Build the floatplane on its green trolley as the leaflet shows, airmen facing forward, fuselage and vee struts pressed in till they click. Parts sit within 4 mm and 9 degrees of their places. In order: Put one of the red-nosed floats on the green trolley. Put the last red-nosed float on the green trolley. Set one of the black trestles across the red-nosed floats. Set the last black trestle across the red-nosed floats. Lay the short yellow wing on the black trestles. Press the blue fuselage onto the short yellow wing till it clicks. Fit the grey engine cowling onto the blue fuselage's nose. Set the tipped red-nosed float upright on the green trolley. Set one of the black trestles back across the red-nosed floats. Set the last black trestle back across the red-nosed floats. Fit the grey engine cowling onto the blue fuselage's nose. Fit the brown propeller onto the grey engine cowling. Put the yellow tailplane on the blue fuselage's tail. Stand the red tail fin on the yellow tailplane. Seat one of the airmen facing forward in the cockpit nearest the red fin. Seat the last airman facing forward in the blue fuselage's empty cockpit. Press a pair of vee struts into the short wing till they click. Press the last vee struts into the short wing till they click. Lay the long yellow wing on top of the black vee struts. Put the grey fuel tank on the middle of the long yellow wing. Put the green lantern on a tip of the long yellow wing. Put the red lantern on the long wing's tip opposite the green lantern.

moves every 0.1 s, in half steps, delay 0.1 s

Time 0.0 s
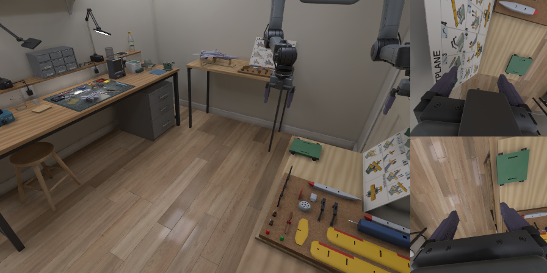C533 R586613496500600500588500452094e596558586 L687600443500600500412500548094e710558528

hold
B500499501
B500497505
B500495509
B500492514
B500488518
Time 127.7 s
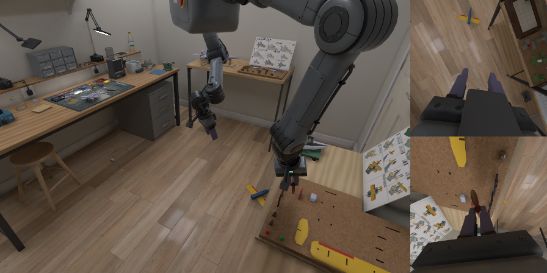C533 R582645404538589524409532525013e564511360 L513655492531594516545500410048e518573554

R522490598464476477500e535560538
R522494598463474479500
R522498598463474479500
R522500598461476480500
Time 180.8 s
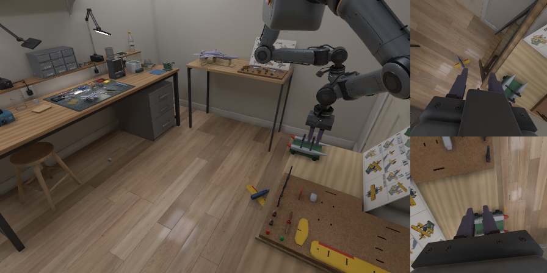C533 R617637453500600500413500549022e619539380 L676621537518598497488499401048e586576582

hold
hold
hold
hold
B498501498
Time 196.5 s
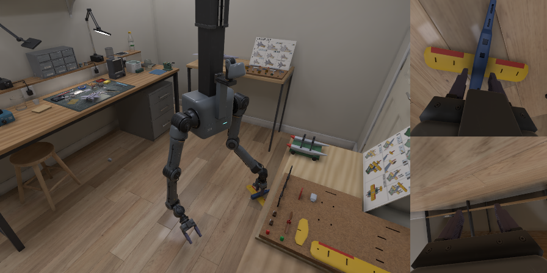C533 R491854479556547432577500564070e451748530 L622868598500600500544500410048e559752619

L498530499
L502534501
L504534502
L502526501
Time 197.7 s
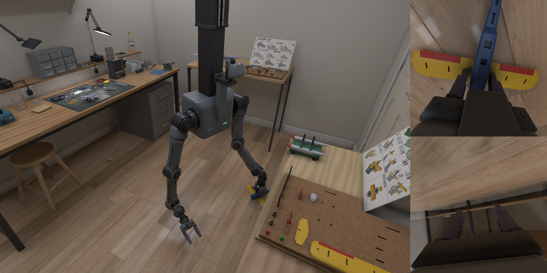C533 R491854479556547432577500564070e451748529 L622877598500600500544500410048e568752616

L498500499500500500460
L500500500500500500490
L500500500500500500490
L500500500500500500490
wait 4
L500482500
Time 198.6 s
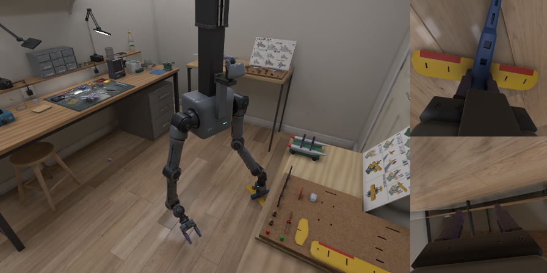C533 R491854479556547432577500564070e451748529 L622877598500600500544500410032e568752616

L504464502499502497500
L512456506500514487500
L526454511499528475500
L536462514500538469500
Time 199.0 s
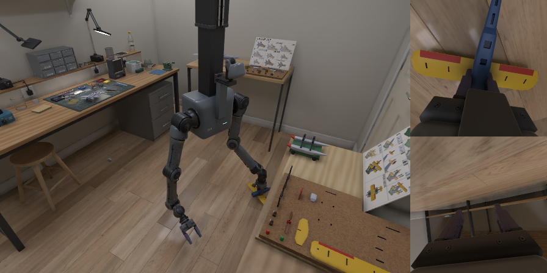C533 R491854478556547432577501564070e451748529 L625869599507600499536497407032e560752619

L541474516503542463500
L546480516505544460500
L542482514506542461500
L534484513508534466500
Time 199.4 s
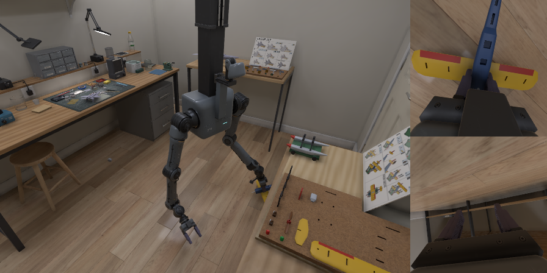C533 R491854479556547432577500564070e451748529 L635863603537593494499494400032e553751633

L525488508508524475500
L515494505505514485500
L510496503503508490500
hold
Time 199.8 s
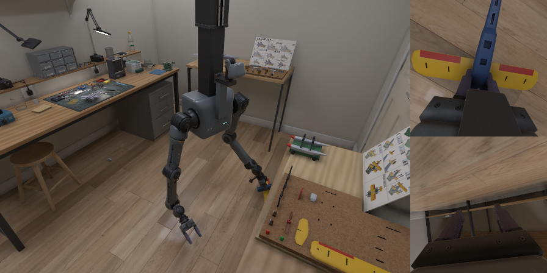C533 R491854479556547432577501564070e451748529 L638861604548587493486500401032e554750636

hold
L502500501500500500500
hold
L500500500
hold
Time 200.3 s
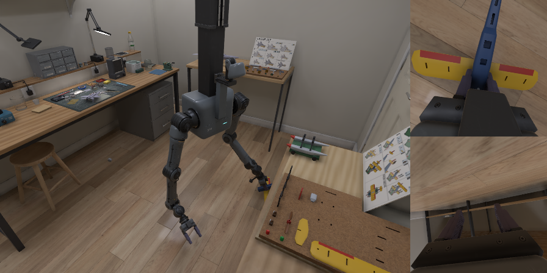C533 R491854479556547432577501564070e451748529 L639861604549587492485500401032e554750637

R493498501501502503500
R479492507504504509500
R461486514506504519500
R444480517507504526500
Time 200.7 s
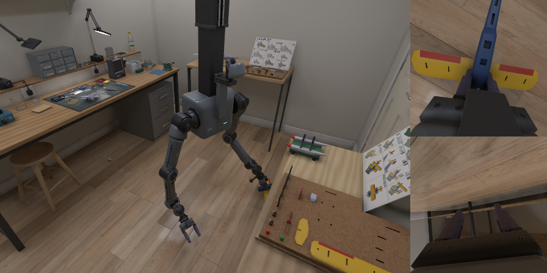C533 R486853481551553432579505562070e442743520 L639861604549587493485500401032e554750637

R435476523508506529500
R423470533513508536500
R414464542517508542500e435430442
R409462543518506545500e443430449
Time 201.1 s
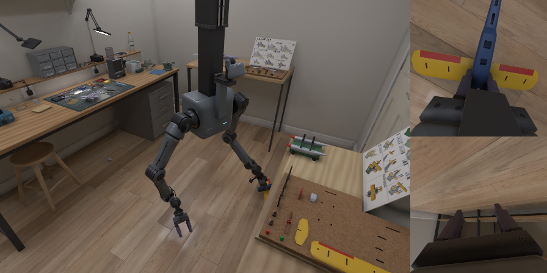C533 R471847486533568434579519559070e430734511 L639861604549587493485500401032e554750637

R405462542519506546500e448434460
R403460541520506544500e454434468
R404460543522504545500e460434473
R403460545525504544500e463434475
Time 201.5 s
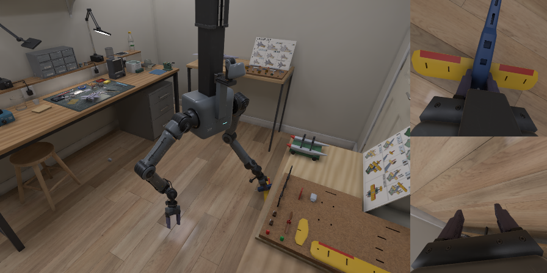C533 R450838495504584445571536560070e418719501 L639861604549587492485500401032e554750637

R403460545526504542500
R404458543526504542500
R406456544528504541500
R409458543528506537500
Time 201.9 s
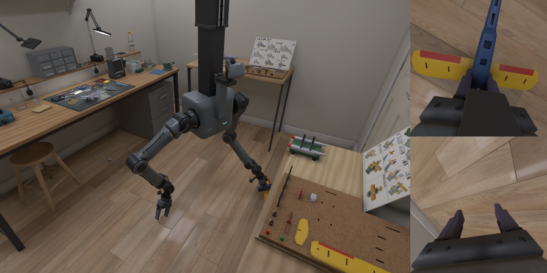C533 R426827507470589465558546568070e409700496 L639861604549587492485500401032e554750637

R412460541527506536500
R414460542529504535500
R414460542530506533500
R410456544531508536500
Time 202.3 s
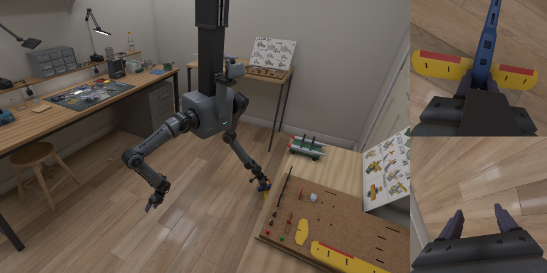C533 R407818516447584485548544576070e406694495 L639861604549587493485500401032e554750637

R405454546535508538500
R402452547537508537500
R402450547538510535500
R403448550538512535500
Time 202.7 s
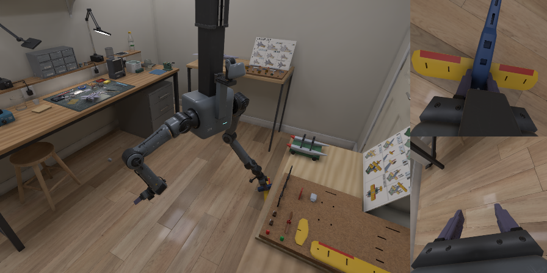C533 R388808524429570505541535584070e407694496 L639861604549587493485500401032e554750637

R405448551537512532500
R408448550538512531500
R411446547541512530500
R415446544539514529500
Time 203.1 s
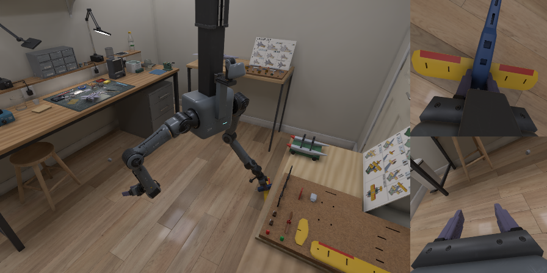C533 R367796535416546529542519589070e406695497 L639861604549587492485500401032e554750637

R418450543537514525500
R430456536532512521500
R449466526523510516500
R467478517515508510500
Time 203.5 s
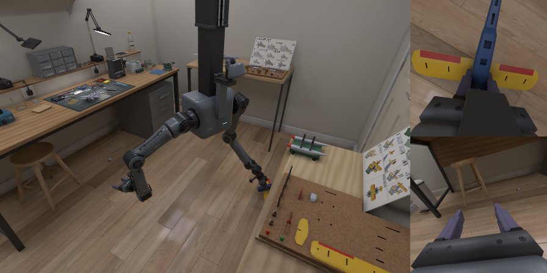C533 R351786544414521547548503587070e406700499 L639861604549587493485500401032e554750637

R481488511511504505500
R491494504
hold
hold
